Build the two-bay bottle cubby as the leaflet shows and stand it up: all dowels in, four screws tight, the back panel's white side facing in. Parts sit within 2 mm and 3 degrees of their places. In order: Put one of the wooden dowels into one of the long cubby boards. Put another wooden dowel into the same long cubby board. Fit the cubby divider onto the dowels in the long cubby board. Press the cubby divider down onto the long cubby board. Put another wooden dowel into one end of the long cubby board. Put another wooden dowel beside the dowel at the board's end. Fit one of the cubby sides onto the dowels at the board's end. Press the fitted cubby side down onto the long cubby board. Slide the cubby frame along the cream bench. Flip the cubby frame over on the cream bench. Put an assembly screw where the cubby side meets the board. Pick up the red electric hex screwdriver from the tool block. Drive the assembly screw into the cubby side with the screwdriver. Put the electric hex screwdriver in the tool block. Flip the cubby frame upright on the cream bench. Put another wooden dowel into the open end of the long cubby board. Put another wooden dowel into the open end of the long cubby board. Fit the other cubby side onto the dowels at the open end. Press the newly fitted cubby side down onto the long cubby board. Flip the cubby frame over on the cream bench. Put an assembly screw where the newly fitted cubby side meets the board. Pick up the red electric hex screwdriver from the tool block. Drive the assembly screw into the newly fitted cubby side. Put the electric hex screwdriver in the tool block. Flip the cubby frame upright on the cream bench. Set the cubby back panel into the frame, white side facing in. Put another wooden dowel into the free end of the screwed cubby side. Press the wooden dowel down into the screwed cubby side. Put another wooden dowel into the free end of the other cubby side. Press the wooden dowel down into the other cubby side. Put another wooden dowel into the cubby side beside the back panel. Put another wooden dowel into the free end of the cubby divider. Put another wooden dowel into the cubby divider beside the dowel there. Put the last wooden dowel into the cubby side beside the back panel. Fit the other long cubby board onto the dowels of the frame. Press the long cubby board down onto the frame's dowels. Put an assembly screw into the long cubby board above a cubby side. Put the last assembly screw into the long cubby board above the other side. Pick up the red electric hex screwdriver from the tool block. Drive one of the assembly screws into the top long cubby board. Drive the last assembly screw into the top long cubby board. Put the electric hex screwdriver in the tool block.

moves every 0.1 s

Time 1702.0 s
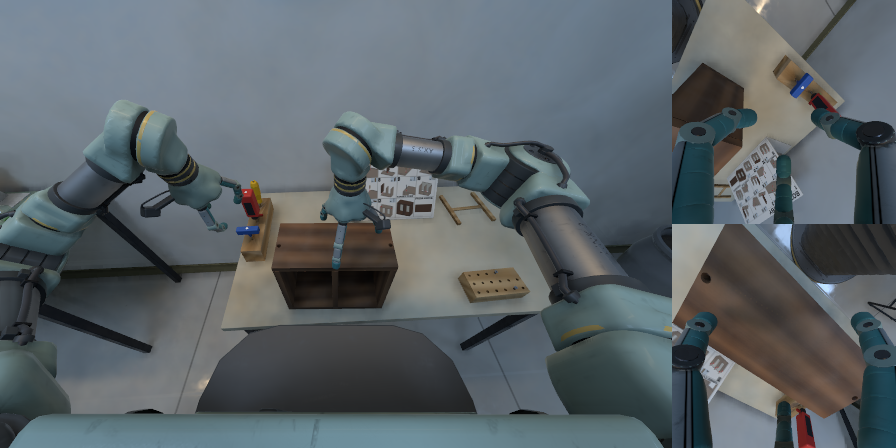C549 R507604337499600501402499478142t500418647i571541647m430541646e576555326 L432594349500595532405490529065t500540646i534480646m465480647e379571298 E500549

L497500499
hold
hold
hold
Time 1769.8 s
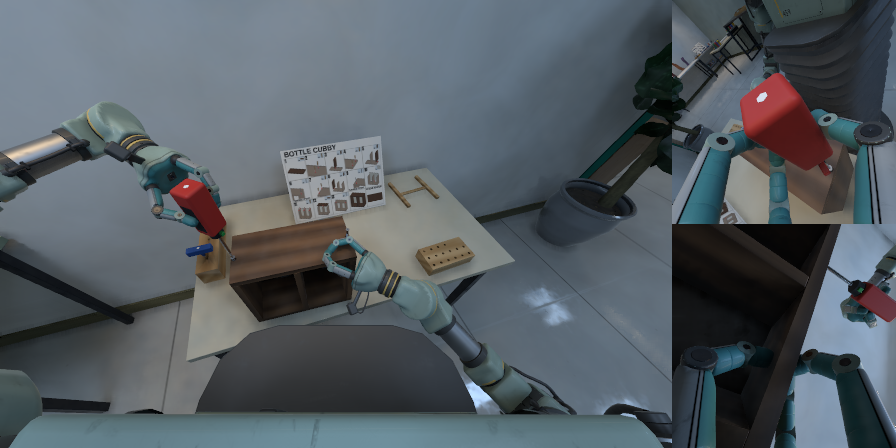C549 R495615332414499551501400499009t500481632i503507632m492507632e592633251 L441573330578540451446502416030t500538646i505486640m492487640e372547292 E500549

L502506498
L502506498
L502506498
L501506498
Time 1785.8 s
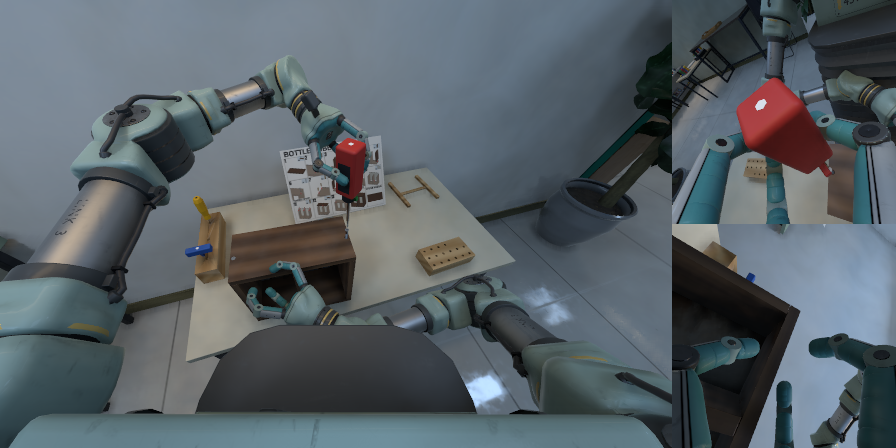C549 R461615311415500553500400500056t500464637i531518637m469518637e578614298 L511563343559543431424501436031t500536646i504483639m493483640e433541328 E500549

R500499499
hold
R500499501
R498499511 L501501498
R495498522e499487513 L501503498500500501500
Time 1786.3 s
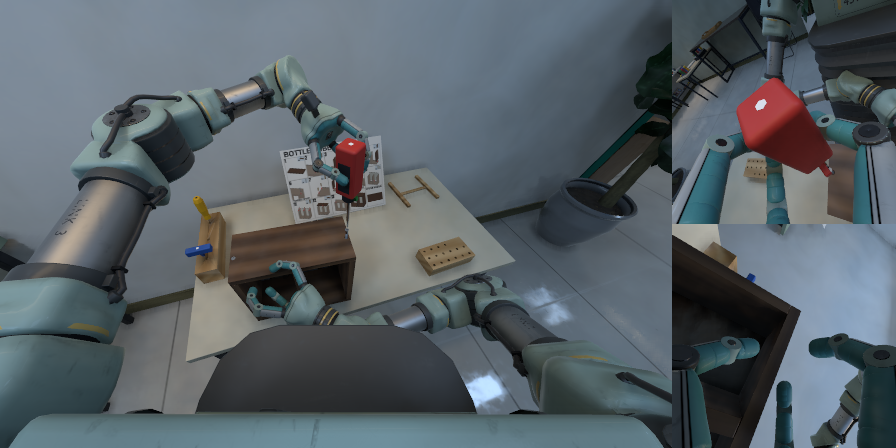C549 R461615312415500553500400500056t500464637i531518637m469518637e578613299 L511563344559543431424501436031t500536646i504483639m493483640e433541328 E500549

R493498531e497483516 L501506499
R493497533e497483517 L501506499
R495498524e498488512
hold
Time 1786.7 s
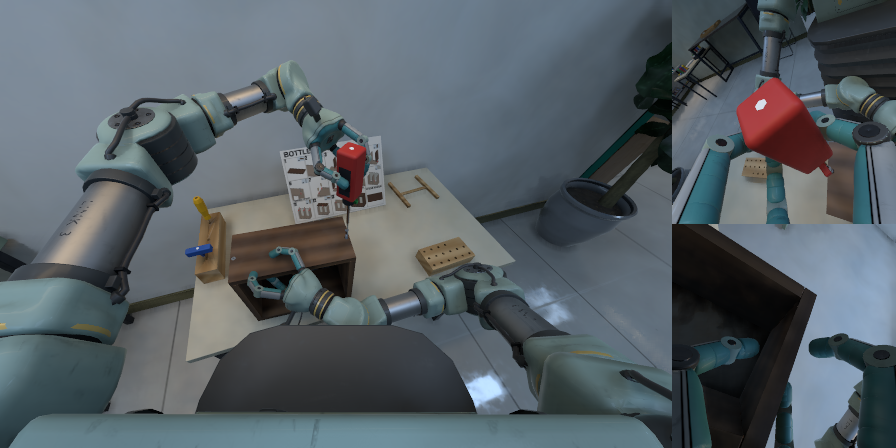C549 R459615322415500553500400500056t500464637i531518637m469518637e577609303 L512566344558543431423501436031t500536646i504483639m493483640e434542328 E500549

L500499497
R500498500t500501499i497498495m503498495 L500498497
Rt500504495i496497495
Rt500504496i496497496m504498496
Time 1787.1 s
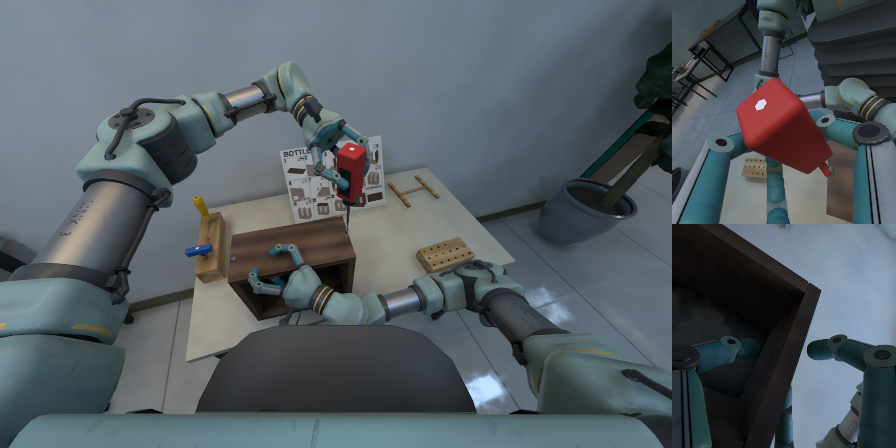C549 R458615323415500553500400500050t500465636i528517634m472516634e577608304 L512566344558543431423501436031t500536646i504483639m493483640e433542328 E500549

Rt500504497i496497499m504498499
R500499499i496497500m504498500
Rt500502500i496498500m504497500
Rt500502500i496498500m504497500
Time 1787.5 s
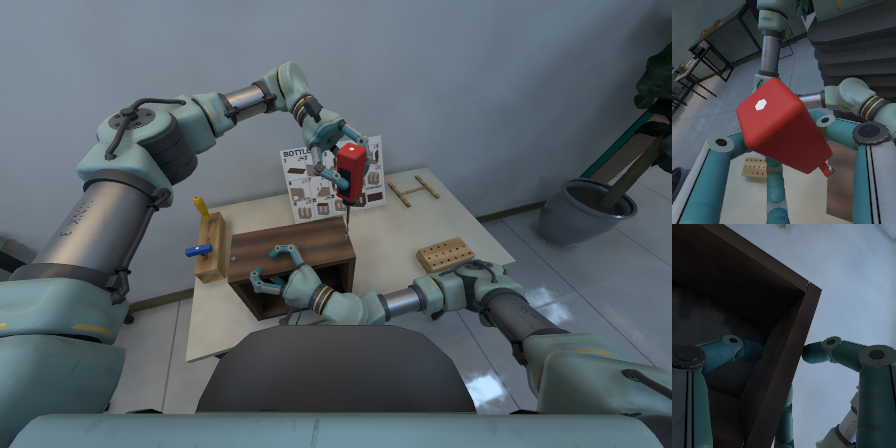C549 R458615323415500553500400500041t500469633i524513633m476514633e577608304 L512566344558543431423501436031t500536646i504483639m493483640e434542328 E500549

Rt500503500i496498500m504497500
Ri496498500m505497500 Li480525475m523525477
Rt500506500i496498500m505497500
Ri496498500m505497500
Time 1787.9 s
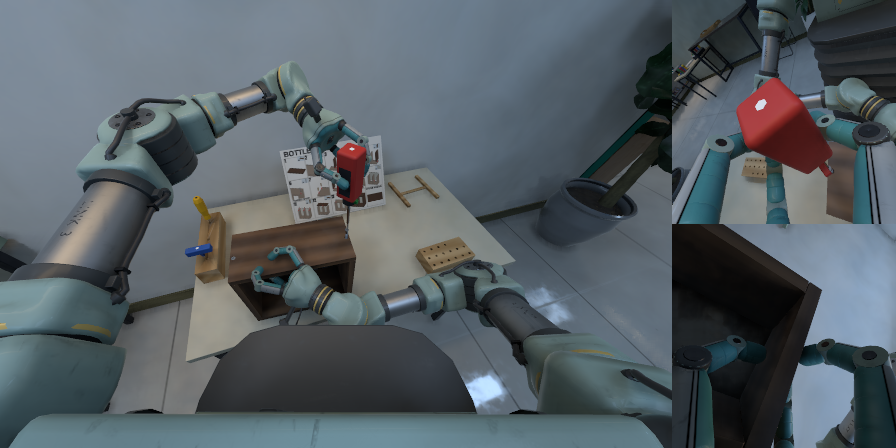C549 R458615323415500553500400500031t500473633i519511633m481511633e577608304 L512566344558543431423501436031t500536646i504483639m494483640e434542328 E500549

Rt500505500i496498500m505497500
Rt500504500i496497500m505497500
Rt500504500i496497500m500500499
Rt500504500i496497500
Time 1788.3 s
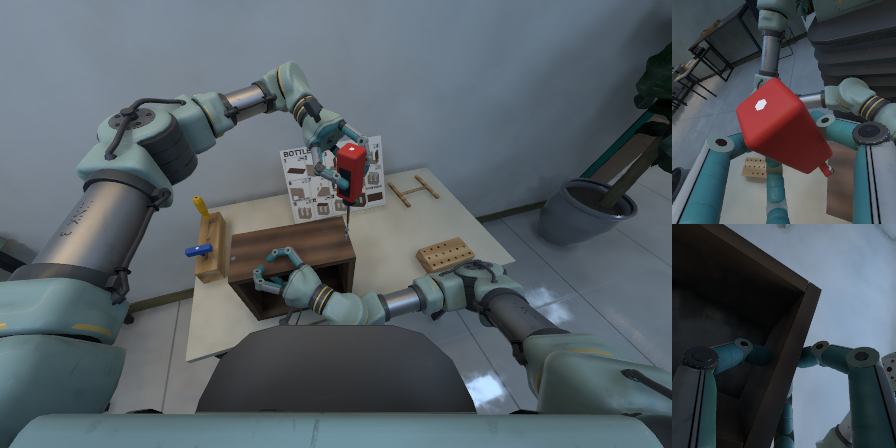C549 R458615323415500553500400500021t500479633i515509633m485509633e577608304 L512566344558543431423501436031t500535646i504483639m494483640e434542328 E500549

Rt500500499i495497500
hold
Rt500499499i495496499
Ri495496499
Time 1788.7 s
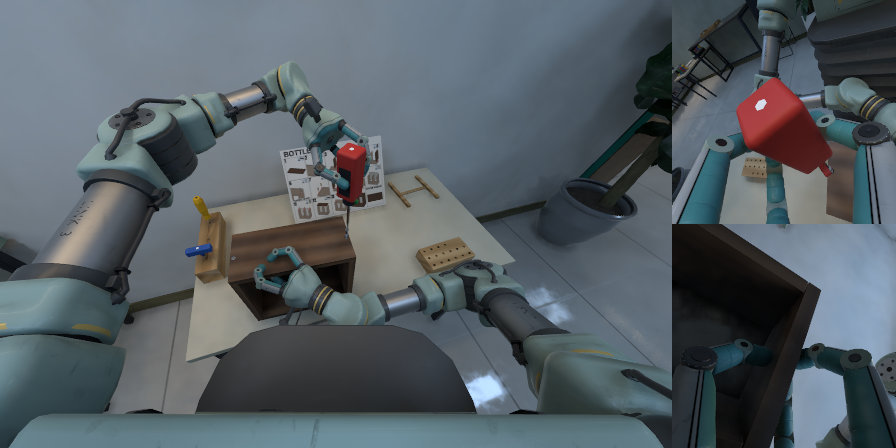C549 R458615323415500553500400500020t500478632i511508634m484509632e577608304 L512566344558543431423501436031t500535646i504483639m494483640e434542328 E500549

Ri495496498
Ri495495498
Ri495495498
Ri495495498
Rt500502500i499497498
Rt500510495i488490488m511493492 Lm523524477
Rt500519489i478485476m522488482
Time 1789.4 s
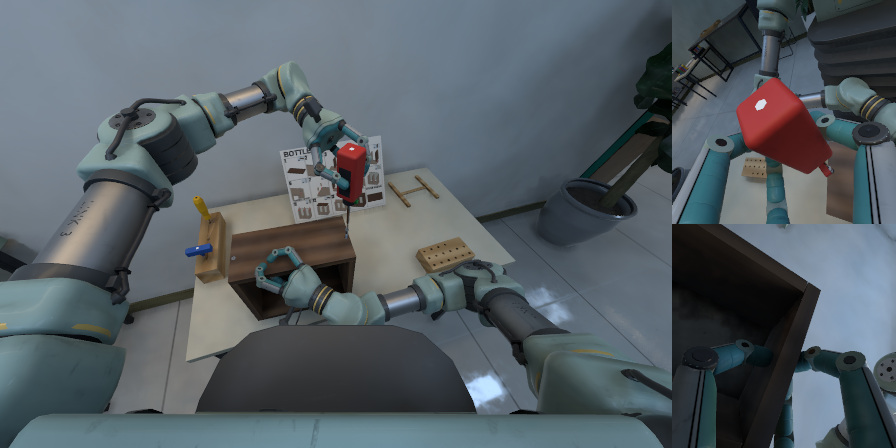C549 R458615323415500553500400500013t500480632i505508632m488508630e577608304 L512566344558543431423501436031t500535646i504483639m494483640e434542328 E500549

Rt500523483i473481466m526485474 Lm522526477
Rt500523483i478481472m521486478
Rt500524482i477480471m522485477
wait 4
L499499499
Rt500524481i478479471
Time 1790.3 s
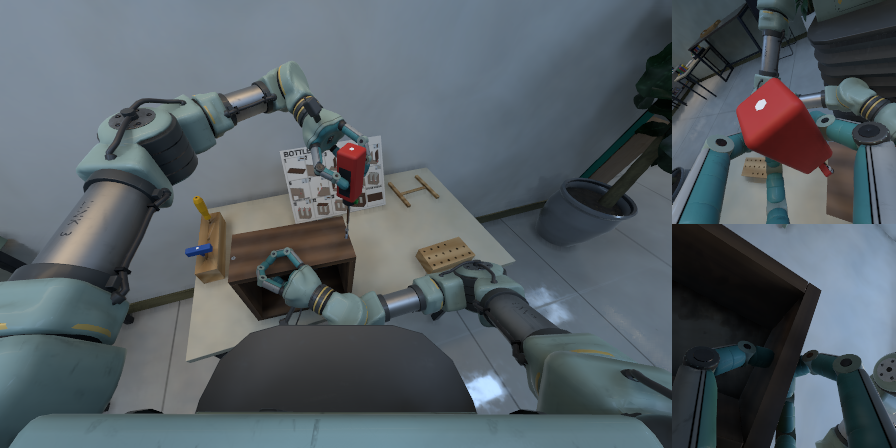C549 R458615323415500553500400500011t500481632i503508632m491508630e577608304 L512566344558543431423501436031t500535646i504483639m494483640e434542329 E500549

hold
hold
hold
L500500497
Rt500524480i479478471m522484475 L500501497
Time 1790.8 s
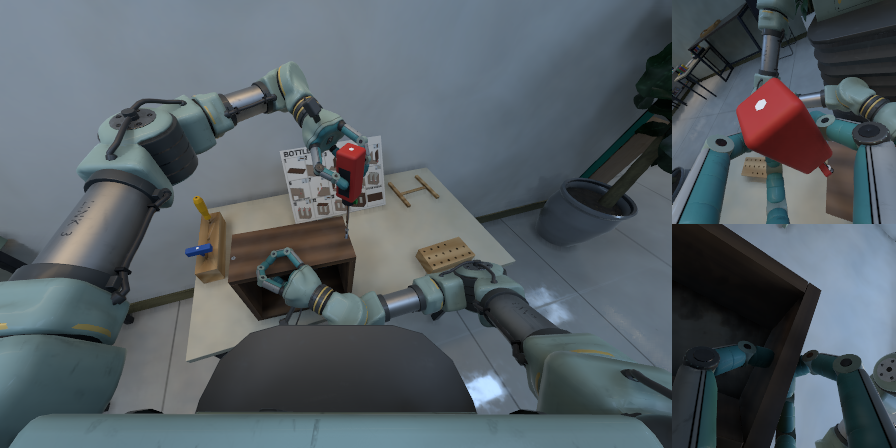C549 R458615323415500553500400500011t500481633i503508632m491508630e577608304 L511566344558543431423501436031t500535646i504483639m494483640e434542329 E500549

L500502497
L500501498
L500501498
L500502498
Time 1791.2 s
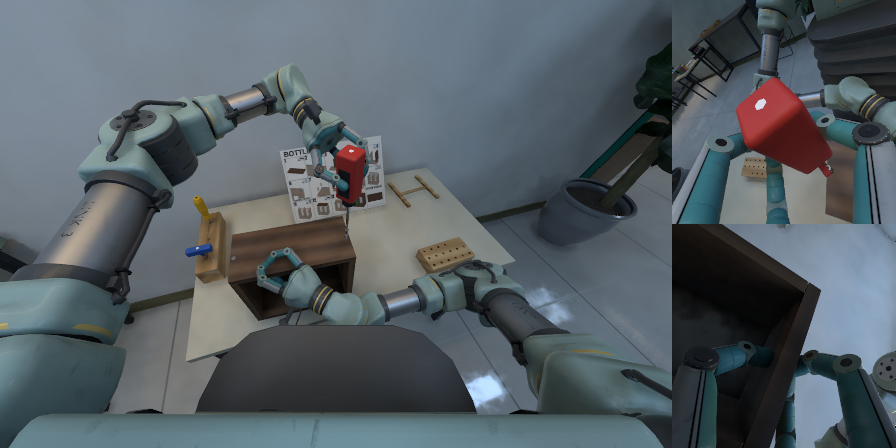C549 R458615323415500553500400500010t500481632i503508632m491508630e577608304 L511567344558543431423501436031t500535646i504483639m494483640e433543329 E500549

Ri479477472 L500503498
Li479526474m522525477
L500504499
L500505499
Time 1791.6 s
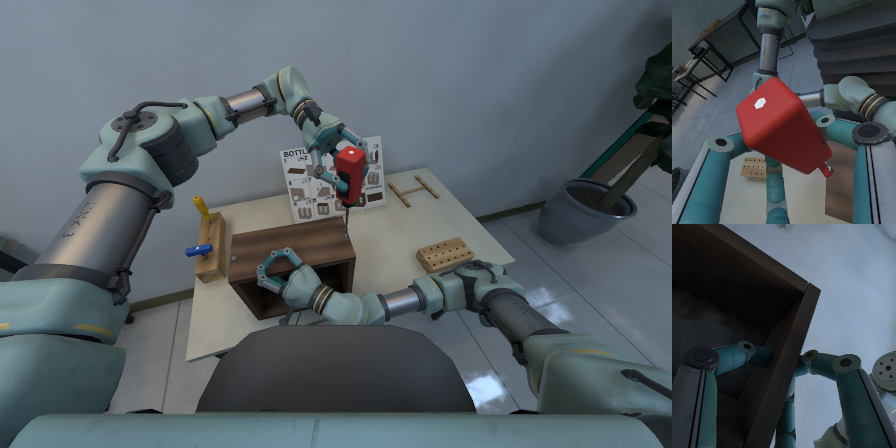C549 R458615324415500553500400500010t500481633i503508632m491508631e577608304 L511568344558543431423501436031t500535646i504483639m494483640e433543329 E500549

L500504499
L500504498i481525479m522526477
Rt500524479i480477473 L500505498
hold
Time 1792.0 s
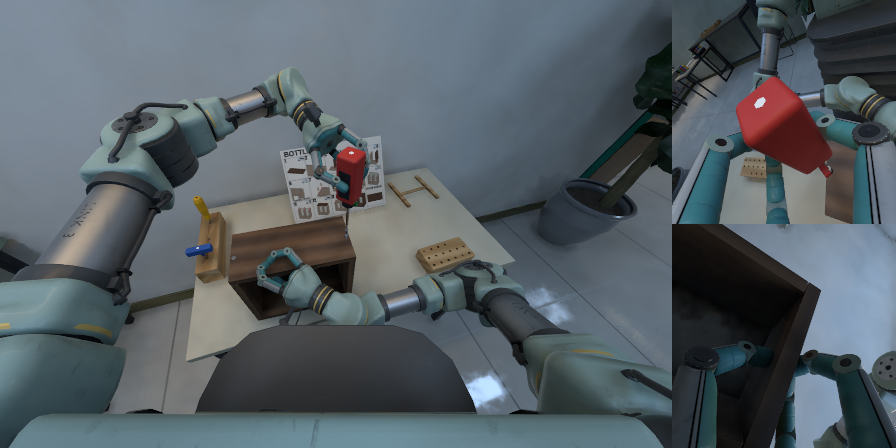C549 R458615324415500553500400500010t500481633i503508632m491508631e577608304 L511568344559543431424501435031t500535646i504483639m494483640e433544329 E500549

L500505499501500501500
L500506499
Lm521526477
hold
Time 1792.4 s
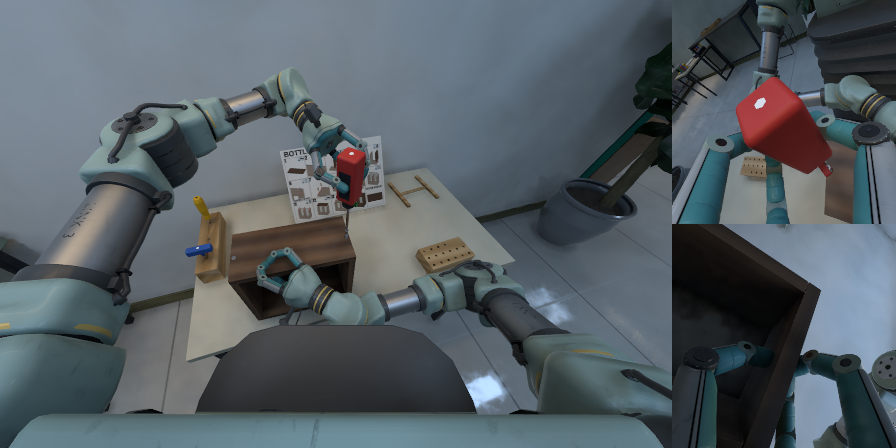C549 R458615324415500553500400500010t500481633i503508632m491508631e577608304 L512568344559543432424501435031t500535646i504483639m494483640e433544329 E500549

Ri481476474 L500506498
hold
L499506498
hold
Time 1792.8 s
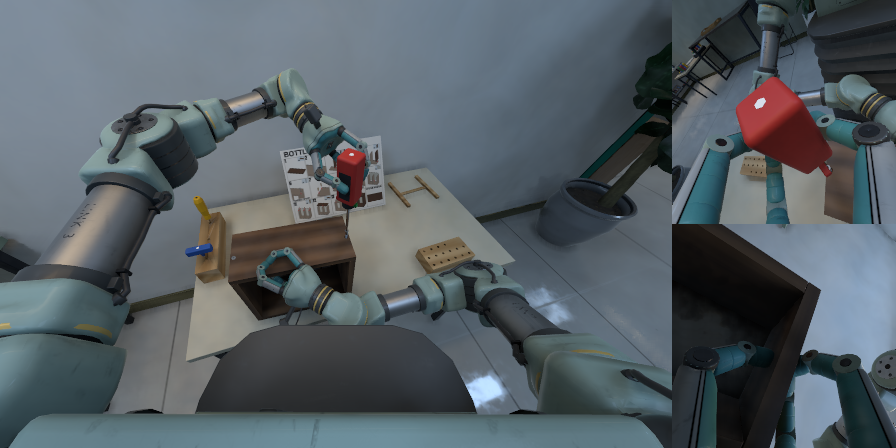C549 R458615324415500553500400500010t500481633i503508632m491508631e577608304 L511569344559543432424501435032t500536646i504483639m494483640e433544329 E500549

L499506499
hold
L500506498
Rt499524478i482475475 L500506498
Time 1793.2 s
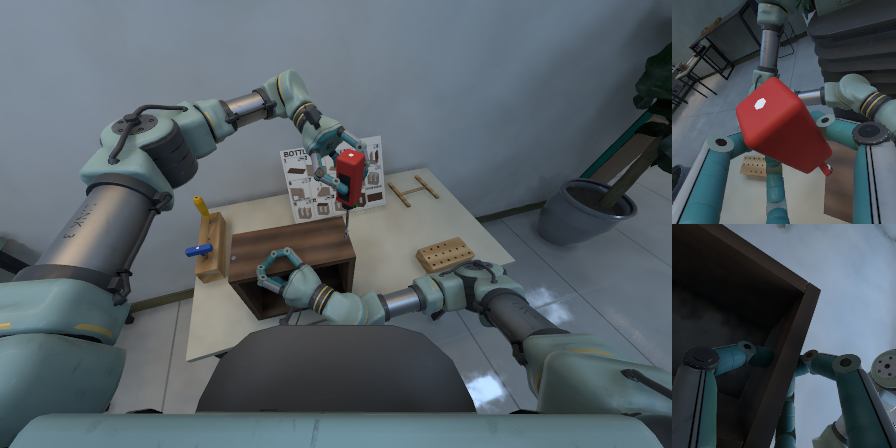C549 R458615324415500553500400500010t500481633i503508632m491508631e577608304 L511569344559543432424501435032t500536646i504483639m494483640e433544329 E500549

L500506498
L500506498
hold
hold
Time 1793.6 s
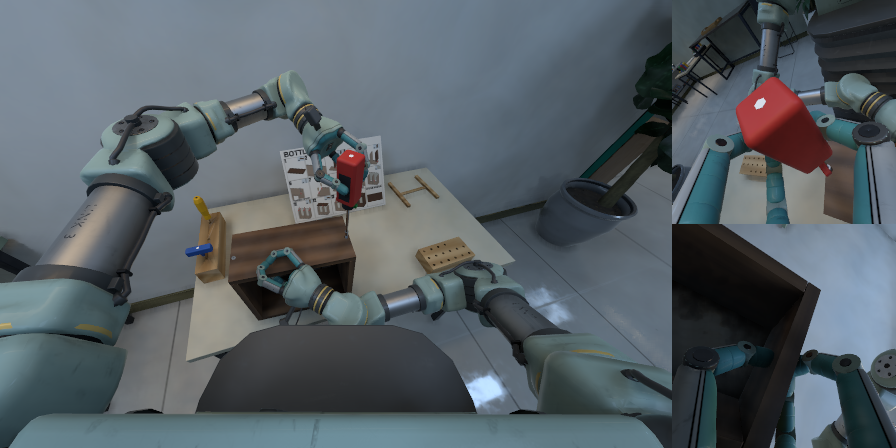C549 R458615324415500553500400500010t500481633i503508632m491508631e577608304 L512570344559543432425501434032t500536646i504483639m494483640e433544329 E500549

hold
hold
Rt499524477i483475476
hold
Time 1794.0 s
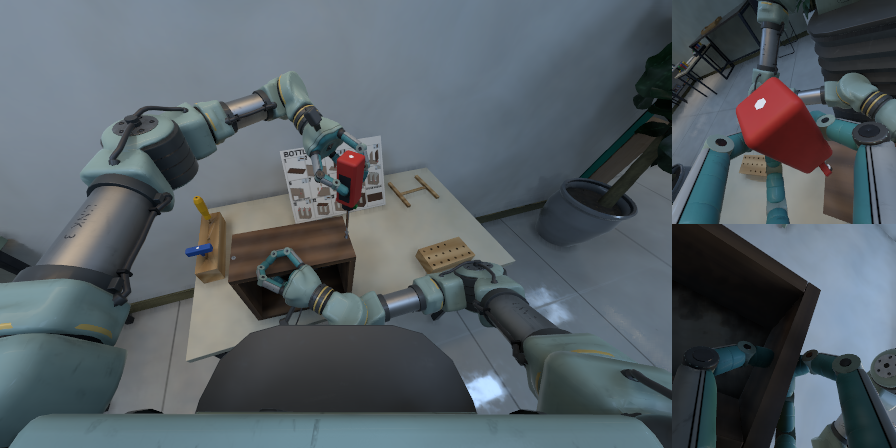C549 R458615324415500553500400500010t500481633i503508632m491508631e577608304 L512570344559543432425500434032t500536646i504483639m494483640e433545329 E500549

Li482525479
hold
hold
Ri484475477
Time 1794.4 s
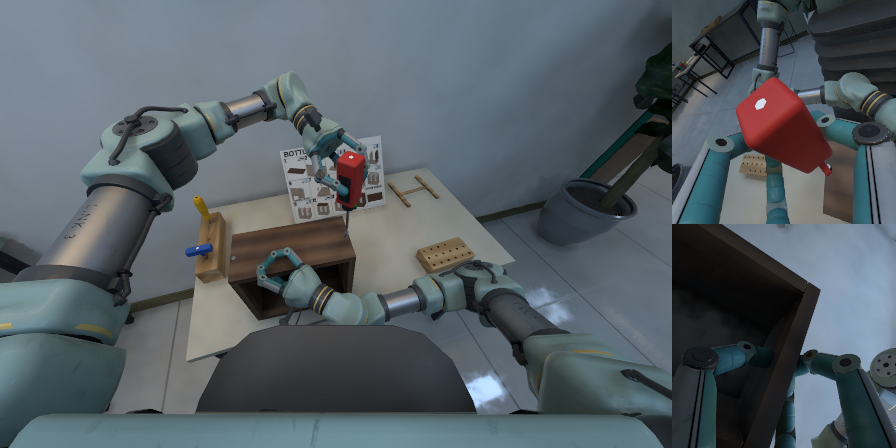C549 R458615324415500553500400500010t500481632i503508632m491508631e577608304 L512570344559543432425500434032t500536646i504483639m494483640e433545329 E500549

hold
L500503497
hold
L500503497
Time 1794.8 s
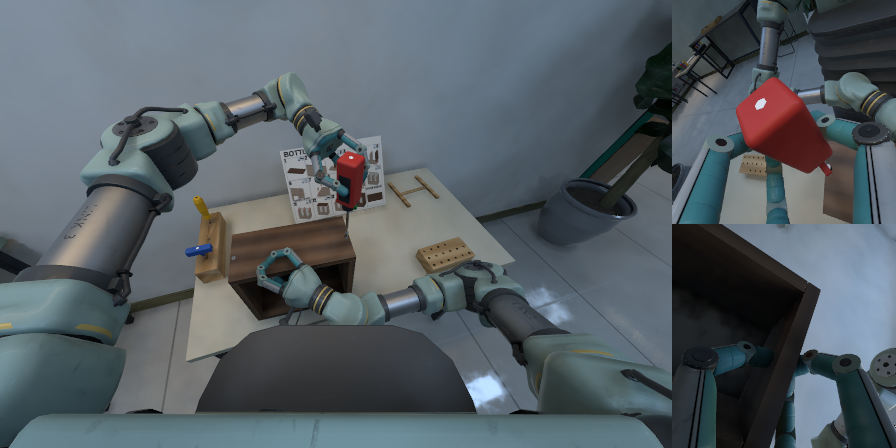C549 R458615324415500553500400500010t500481632i503508632m491508631e577608304 L512571344560543432425500434032t500536646i504483639m494483640e433545329 E500549

Rt499525477i485474478 L500504497
hold
hold
L499505498
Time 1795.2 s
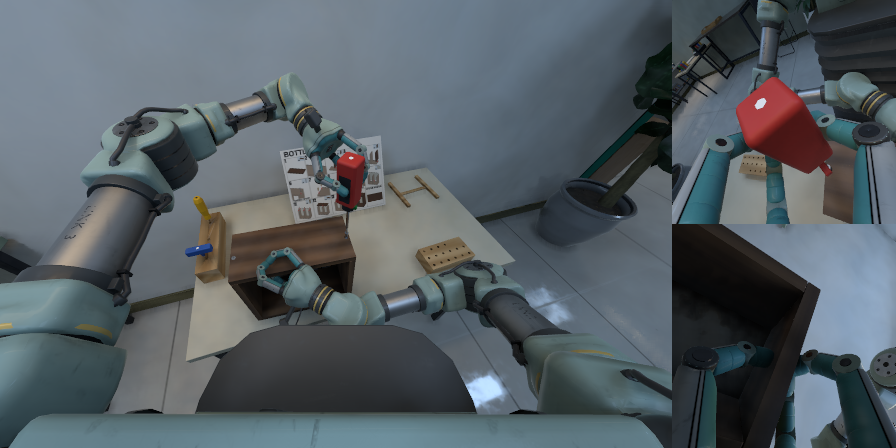C549 R458615324415500553500400500010t500481633i503508632m491508631e577608304 L512571344560543432425500434032t500536646i504483639m494483640e432545329 E500549

hold
hold
L500506497
Rt499525476i486474479
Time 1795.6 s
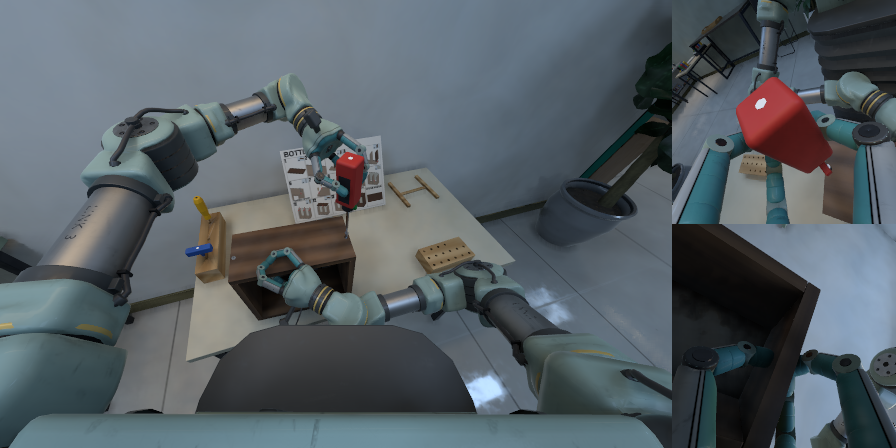C549 R458615324415500553500400500010t500481633i503508632m491508631e577608304 L511571345560543432425501434032t500536646i504483639m494483640e432545329 E500549

L500506497
hold
L500506498
L500507498
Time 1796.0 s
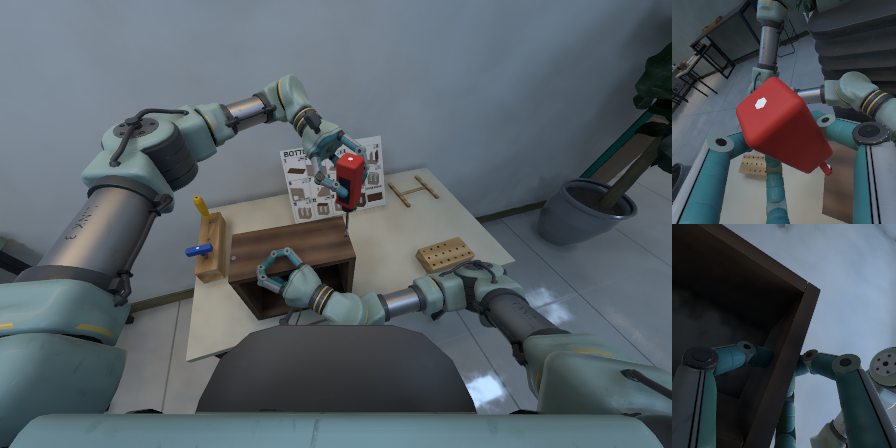C549 R458615324415500553500400500010t500481633i503508632m491508631e577608304 L511571345560543432425500434032t500536646i504483639m494483640e432545329 E500549

hold
L500507497
hold
L500507497
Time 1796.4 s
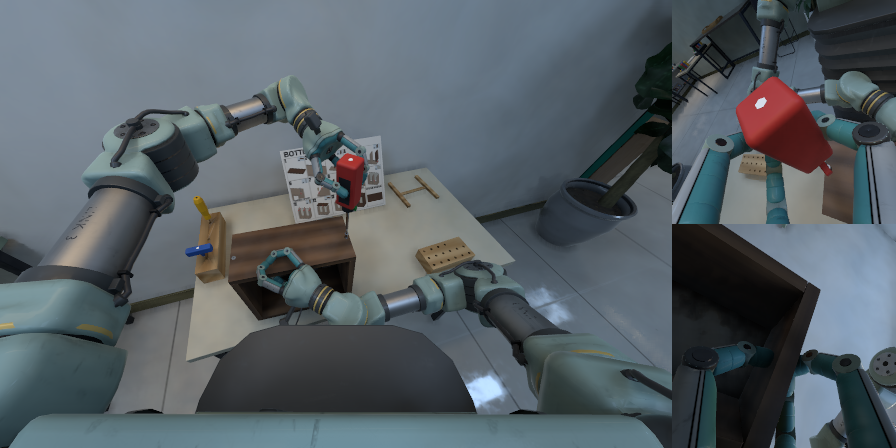C549 R458615324415500553500400500010t500481633i503508632m491508631e577608304 L511572345560543433425500434032t500536646i504483639m494483640e432546329 E500549

hold
L500507497
L500507497
L500507497
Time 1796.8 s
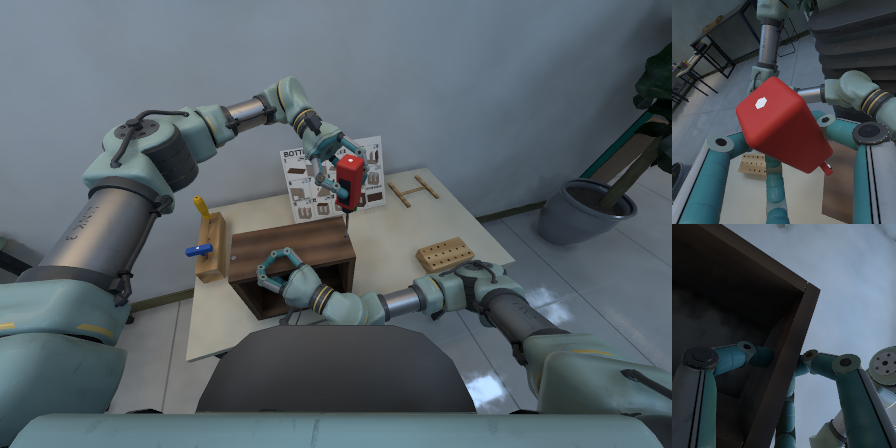C549 R458615324415500553500400500010t500481633i503508632m491508631e577608304 L511572345560543433425500434032t500536646i504484639m494483640e432546329 E500549

hold
Rt499525475i487474480 L500507498
L499507497
L499507497
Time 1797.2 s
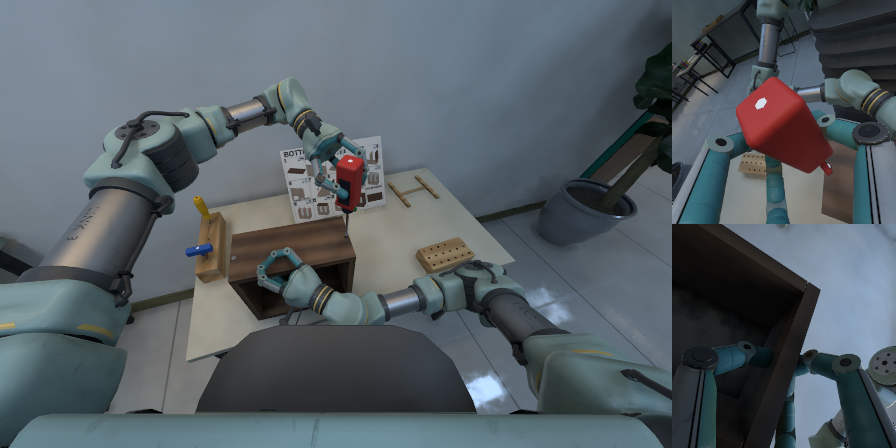C549 R458615324415500553500400500010t500481632i503507632m491508631e577608304 L511573345560543433425500433031t500536646i504483638m494483640e432546329 E500549

L500507497
L500507497
L500507497
L500507497
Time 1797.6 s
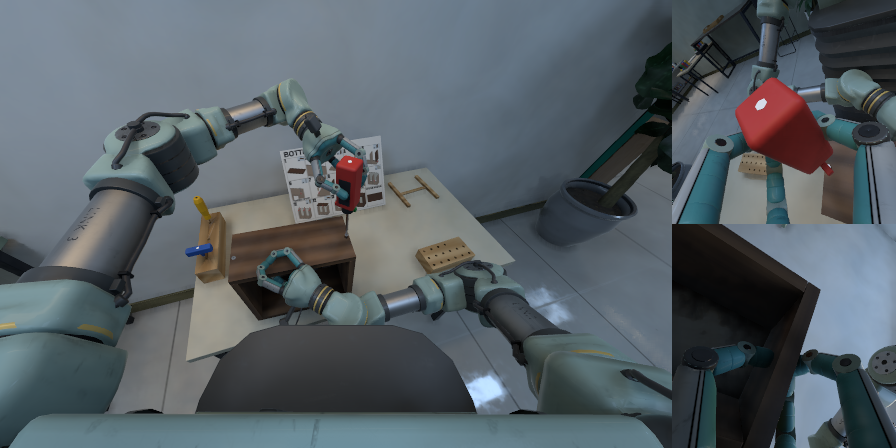C549 R458615324415500553501400500010t500481632i503507632m491508631e577608304 L511573345560543433426500433031t500536646i504483638m494483640e432547329 E500549

L500508497
hold
hold
L500508497
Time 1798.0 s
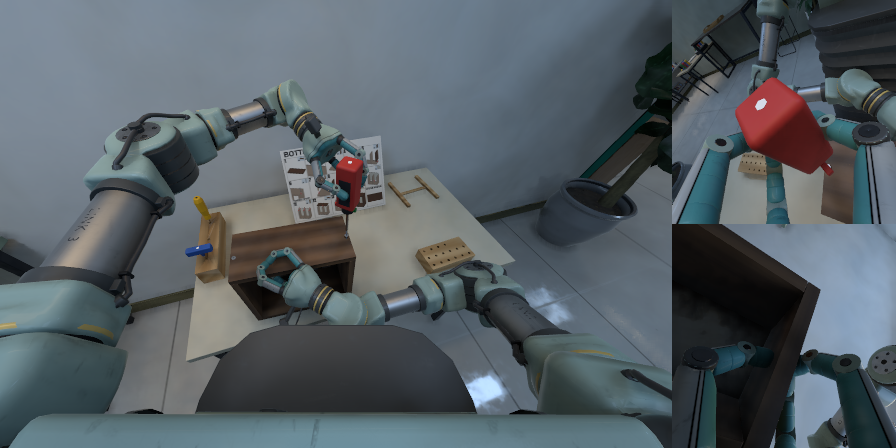C549 R458615324415500553501400500010t500481632i503507632m491508631e577608304 L511573345561543433426500433031t500536646i504483638m494483640e432547329 E500549

hold
L499508497
hold
L499508497
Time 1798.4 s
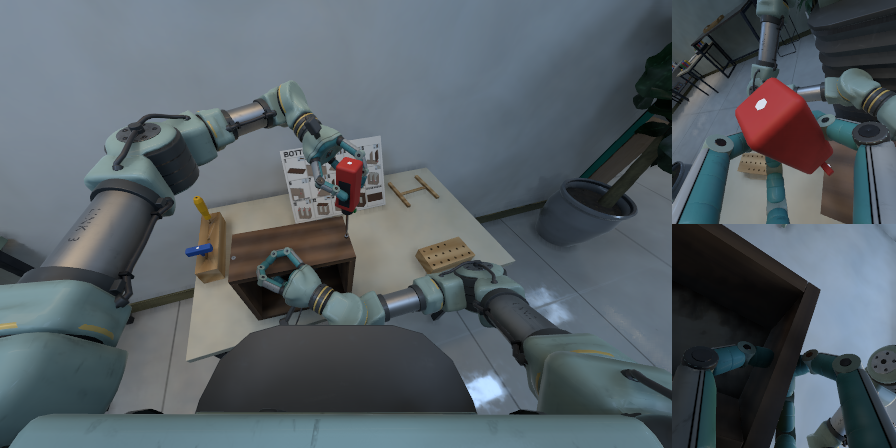C549 R458615324415500553501400500010t500481632i503507632m491508631e577608304 L511574345561543433426500433031t500536646i504483638m494483640e432547329 E500549

hold
L500508497
hold
L500508496
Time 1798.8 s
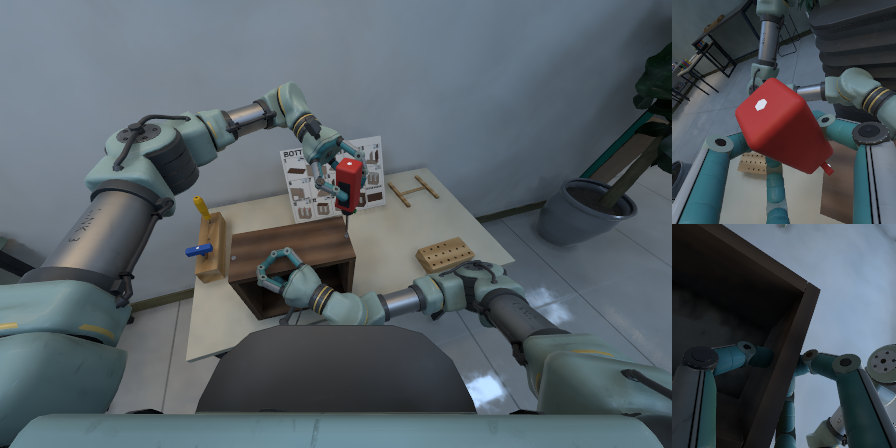C549 R458615324415500553501400500010t500481632i503507632m491508631e577608304 L511574345561543433426500433031t500536646i504483638m494483640e432548329 E500549

L500508496
L500508496
hold
L500508497i483525482
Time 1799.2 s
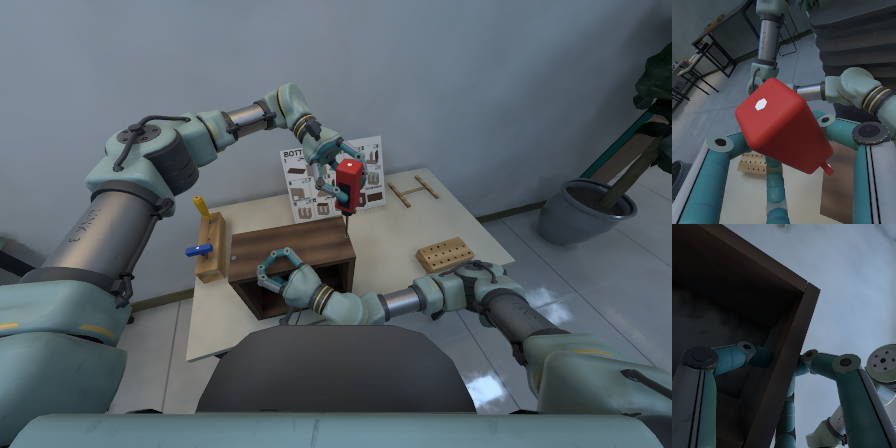C549 R458615324415500553500400500010t500481632i503507632m491508631e577608304 L511575345561543433426500433031t500536646i504483638m494483640e432548329 E500549

L500508497
L500508497
L500508496
L500508496
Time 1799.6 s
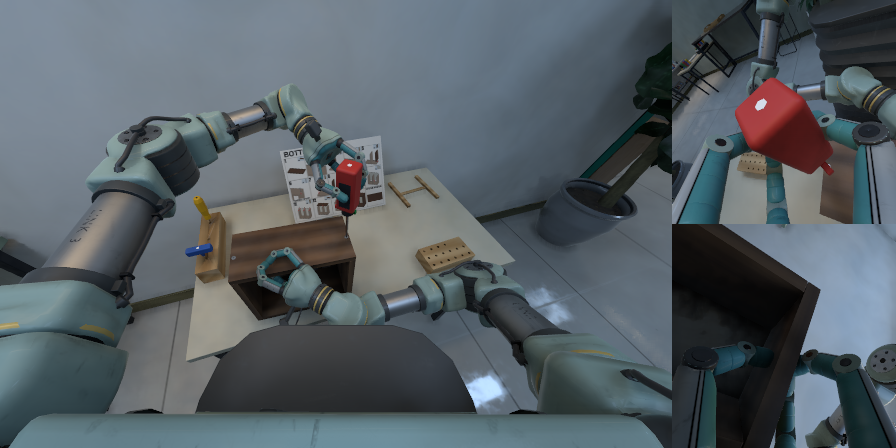C549 R458615324415500553500400500010t500481632i503507632m491508631e577608304 L511575345561543433426500433031t500536646i504483638m494483640e432548329 E500549

L500508496
L499508496
L499508496
L499509496
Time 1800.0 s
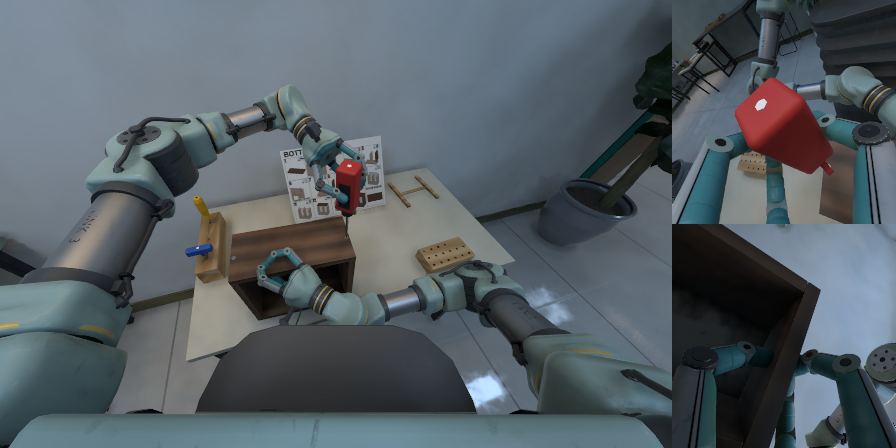C549 R458615324415500553501400500010t500481632i503507632m491508631e577608304 L511576345561543434426500432031t500536646i504483638m494483640e431548329 E500549

hold
hold
Lt500458479i482525481
hold
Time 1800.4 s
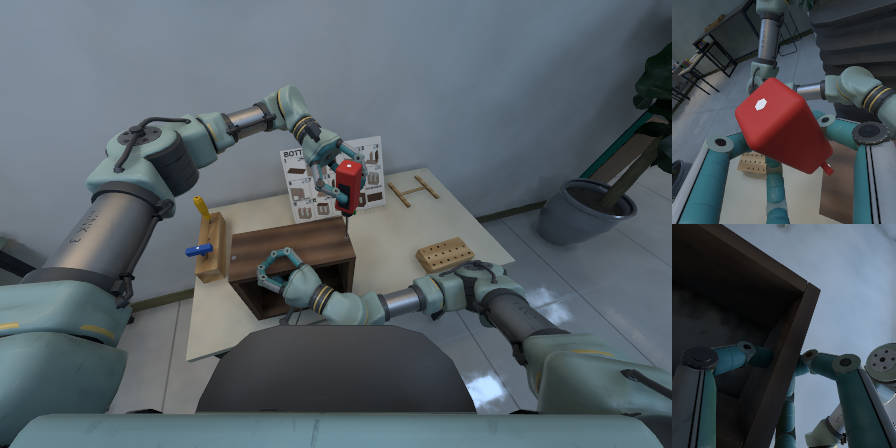C549 R458615324415500553501400500010t500481632i503507632m491508631e577608304 L511576345561542433426500432031t500536646i504483638m494483640e431548329 E500549

hold
hold
hold
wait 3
L500501496
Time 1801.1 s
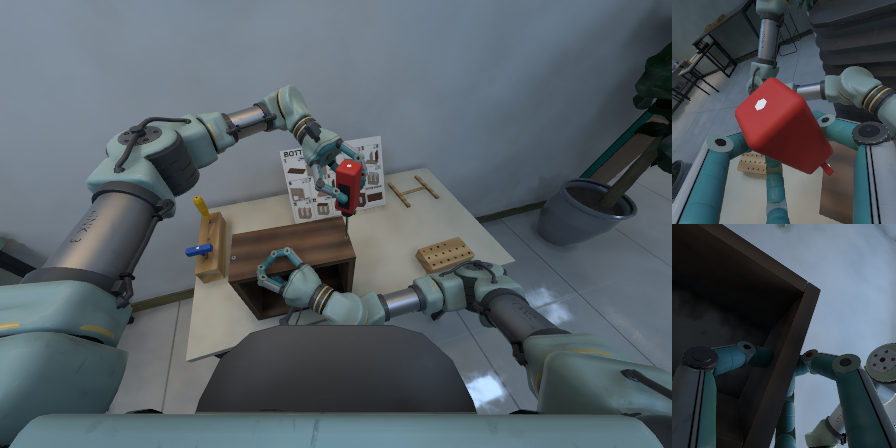C549 R458615324415500553501400500010t500481632i503507632m491508631e577608304 L511576345561542433426500433031t500536646i504483638m494483640e431548329 E500549

L500493496
L500483496
L500473496
L500465495
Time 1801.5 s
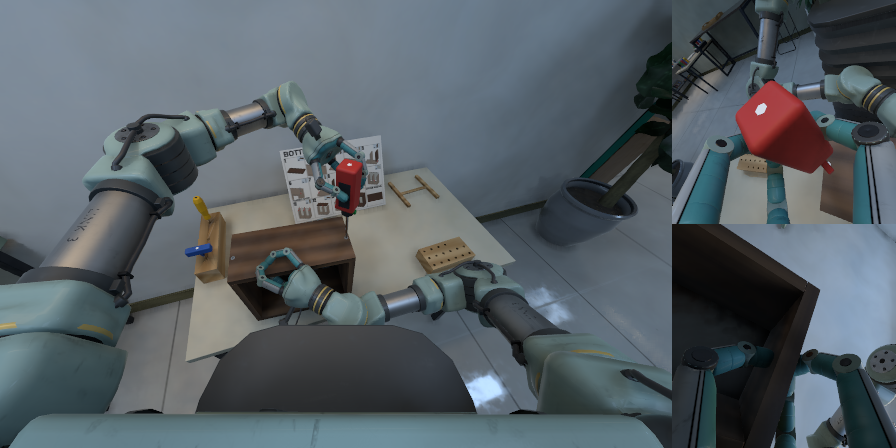C549 R458615323415499552501400500010t500481632i504508632m492508631e577608304 L511574345561544433426500433032t500535646i502483638m492483640e431547328 E500549

L500462495
R502502497500500499500 L501471495
Rt499521483i488479484m517488481 L501489496
Rt500508495i495494496m507495494
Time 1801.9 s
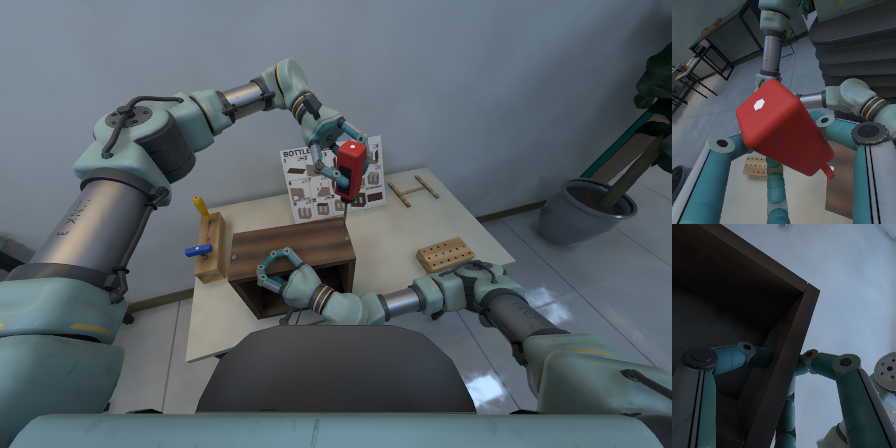C549 R458615324415499553500400499010t500481632i503508633m492508631e577608304 L512565344559544432424501435031t500535646i502483639m492483640e433541328 E500549

Rt500500501i501500500m500501500
Rt500499503i502501500m498501500 L499498497500501500500
R500499498t500499505i503502500m497502500
Rt500498506i504502500m496502500
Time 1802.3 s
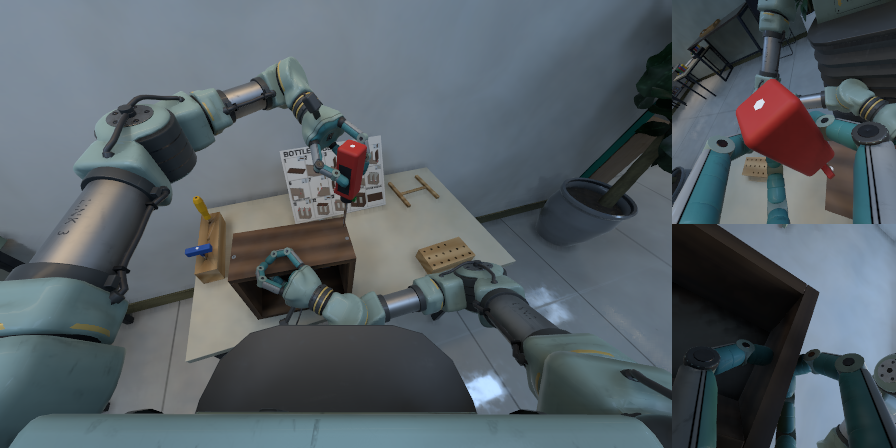C549 R458615323415500553500400500014t500479635i505509633m490509632e577608304 L511564344558543431423501436031t500535646i502483639m492483640e434541328 E500549

Rt500485510i520508499m480510503 L500499498
Rt500477509i526510504m481509505
Rt500481506i522508504
Rt500491502i512504504m493502503
